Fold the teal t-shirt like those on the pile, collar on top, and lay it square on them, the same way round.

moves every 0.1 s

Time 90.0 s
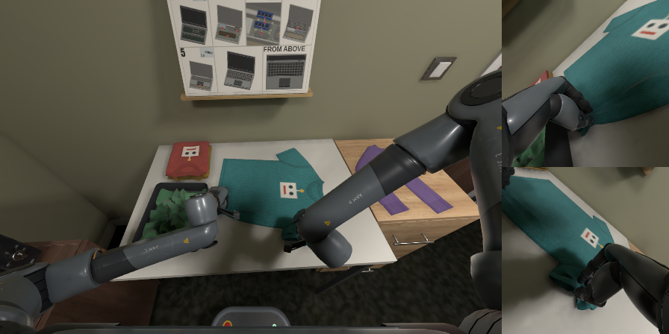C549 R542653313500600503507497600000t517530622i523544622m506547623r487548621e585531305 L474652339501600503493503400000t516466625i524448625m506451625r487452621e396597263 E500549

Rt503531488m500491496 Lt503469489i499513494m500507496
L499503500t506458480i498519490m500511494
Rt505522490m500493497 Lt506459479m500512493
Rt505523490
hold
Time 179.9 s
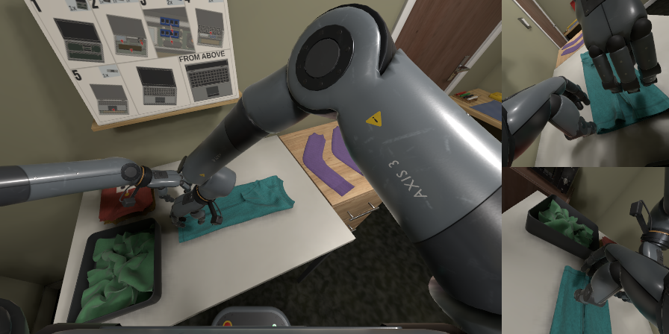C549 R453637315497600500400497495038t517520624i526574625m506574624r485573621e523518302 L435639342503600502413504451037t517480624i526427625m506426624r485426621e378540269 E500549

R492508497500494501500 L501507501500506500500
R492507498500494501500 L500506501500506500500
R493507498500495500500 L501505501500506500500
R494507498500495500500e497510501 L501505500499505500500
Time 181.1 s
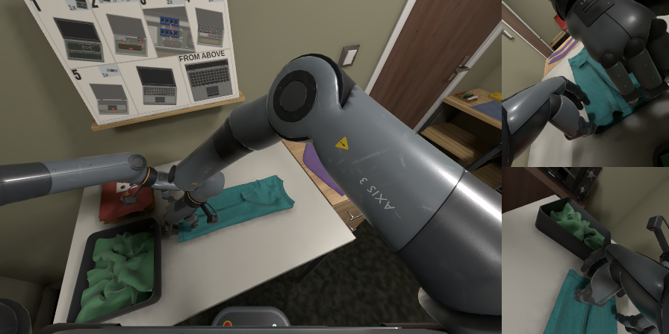C549 R446644314497600499403497476038t517520624i526574625m506574624r485573621e519527302 L436644343504600501405504469037t517480624i526427625m506426624r485426621e379546273 E500549

hold
hold
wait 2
R501501499 L500502500
R501503499 L501504500
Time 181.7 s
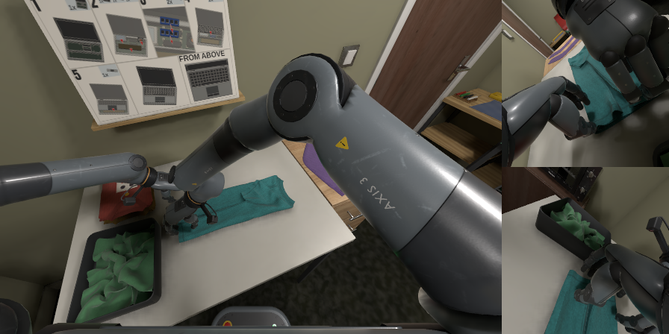C549 R446645313497600499403497476038t517520624i526574625m506574624r485573621e519527302 L436645343504600501405504469037t517480624i526427625m506426624r485426621e379546273 E500549

R501505499 L502505500
R501506499 L502506500
R501507499 L503507499
R501508499 L504507499
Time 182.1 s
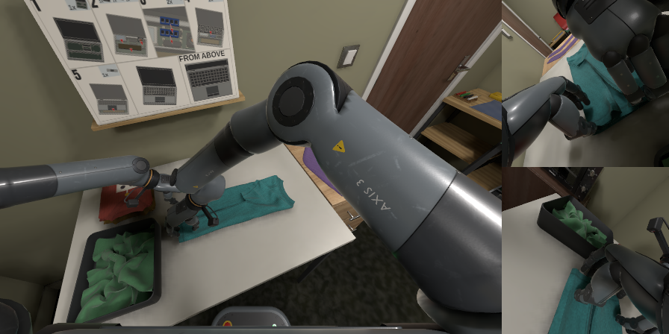C549 R447647313497600499403497476038t517520624i526574625m506574624r485573621e519529303 L437648343503600501405504469037t517480624i526427625m506426624r485426621e380548274 E500549

R501508499 L503507500
R502507499 L503507500
R502507498 L503507500
R501507498 L502506500
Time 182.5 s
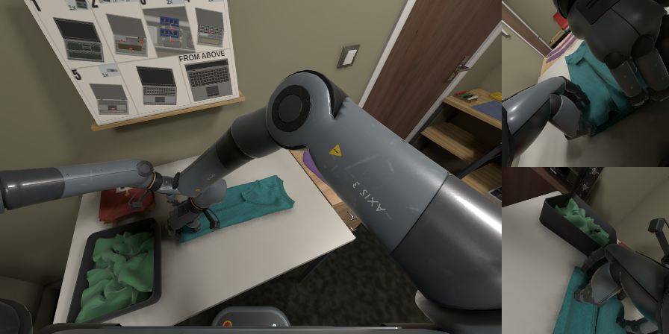C549 R447650312497600499403497476038t517520624i526574625m506574624r485573621e519532303 L438650343504600501405504469037t517480624i526427625m506426624r485426621e381550276 E500549

R501506499 L502505500
R501504500 L502506500
R501503500
Le501500502
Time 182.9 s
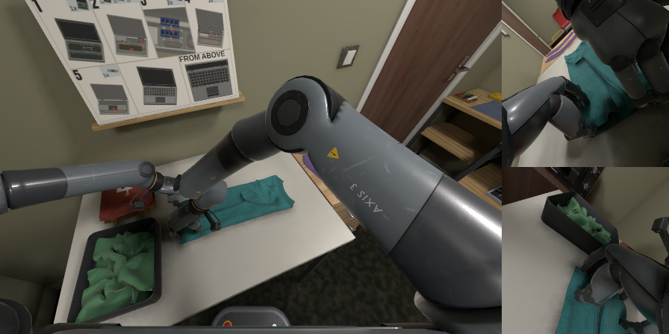C549 R447652312497600499403497476037t516520624i526574625m506574624r485573621e519533304 L439651344503600501405503469038t517481623i526427625m506426624r485426621e381550277 E500549

hold
R500501501 Lt500498500
Rt501504500i500497500m500498501r500498500 Lt500496500i500503500m500503500r500503500
R500502501t501506500i500495500m500496501r500495500 Lt500494500i499506500m500505500r500505500
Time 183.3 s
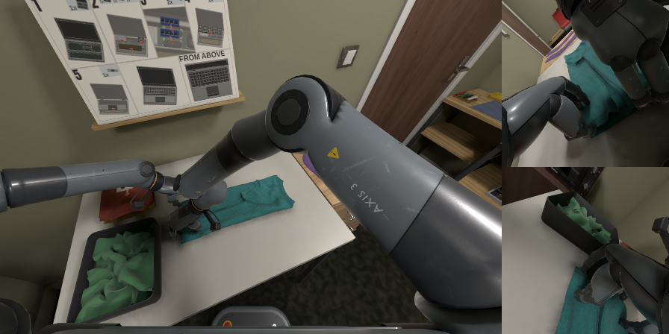C549 R448652312497600499403497476037t516521624i526573625m506573624r485573621e519533304 L439651344503600501405503469038t517481623i526427625m506427624r485427621e381549277 E500549

R500503501m500495500 L501505500r500505500
Rt500505500i500495500m500494500r500495500 Li499506500m500505500r500505500
Rt500505500i500495500m500494500r500495500 Lt500501500i499506500m500505500r500505500
Rt500505500i500495500m500495500 L500505499t500501500i499506500m500505500r500505500
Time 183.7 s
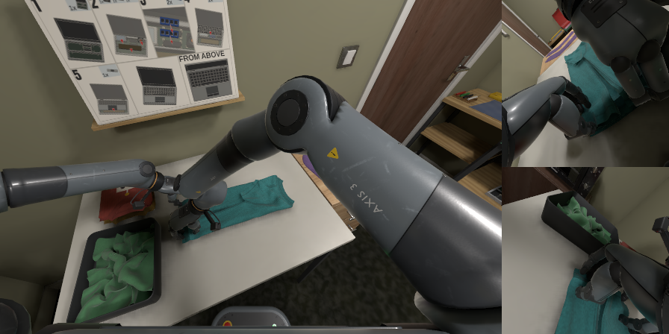C549 R447652312497600499403497476024t517526624i525566625m506566625r486566621e519533304 L439651344503600501405503469029t516480624i525435625m506434625r486434621e381549278 E500549

Rt500505500i499495500m500494500r500495500 Li499507500m500505500r500505500
Rt500506500i499495500m500494500r500495500 L499505499i499507499m500505500r500505500
Rt500506500i499494500m500494500r500495500 Li499507499m500505500r500505500
Rt500506500i499494500m500494500r500495500 Li499507499m500505500r500505500
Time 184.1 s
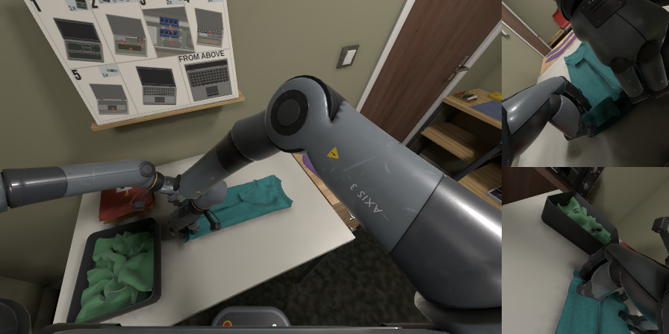C549 R447652312497600499403497476012t516531624i525561625m506559625r486560621e519533304 L439651344503600501405503469023t516480623i524443625m506440625r486440621e381549277 E500549

Rt501507499i499494499m500494499r500495500 Lm500505500r500505500
Rt501507499i499493499m500494499r500495500 Li500505500m500505500r500506500
Rt501508499i499493499m500494499r500495500 Li500505500m500505500r501506500
Rt500502500m500494500r500495500 Li499505500m500505500r501506500
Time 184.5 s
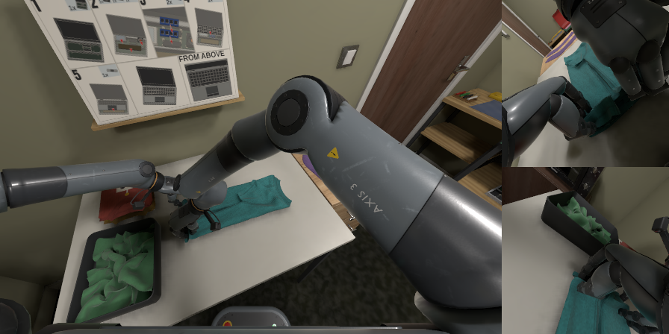C549 R447652312497600499403497476005t516534625i524556625m506555625r487554621e519533304 L439651344503600501405503469017t516480624i524448625m506446625r487447621e381549277 E500549

Ri499493499m500494499r500495500 Li500506499m500506500r501506500
Rt501502499i500498499r500495500 Lm500506500
Rt502519494i499491496m500494496r500496500 Lt501489499i500505499m500503499
Rt504532488i499484493m500491495 Lt502475494i499511495m500505496
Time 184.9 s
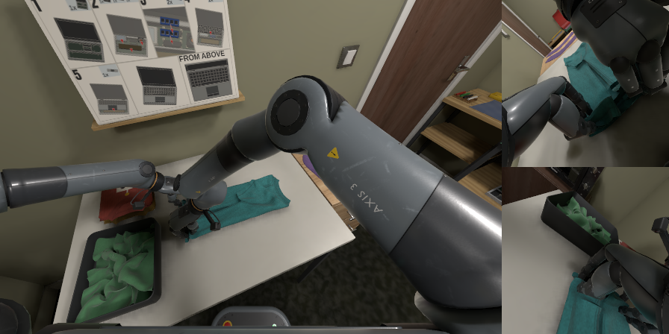C549 R447652312497600499403497476003t516534624i524554625m506553625r487549621e519533304 L439651344503600501405503469009t516477623i524452624m506451625r487452621e381549277 E500549

Rt506541480i498478490m500488493 Lt504463488i498519491m500509494
Lt505464486i498519490m500510495
hold
Rr500498499 Lt505465486m500511495
Lt505464485
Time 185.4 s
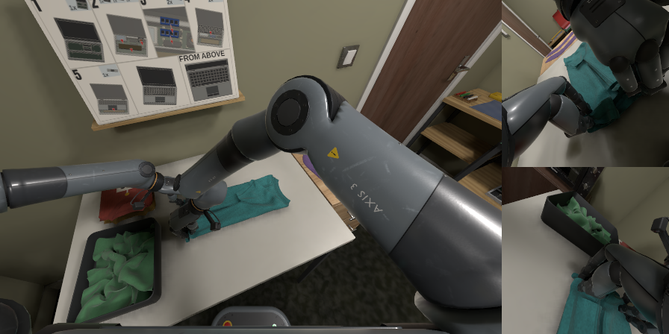C549 R447652312497600499403496476002t516535624i524553625m506554626r487549622e519533304 L439651344503600501405503469001t516470623i523453624m506452624r487452621e381549277 E500549

hold
hold
R501499501 L500501500500501500500
R502495501 L501497500
R503492501 L503492501500500501500t505464484
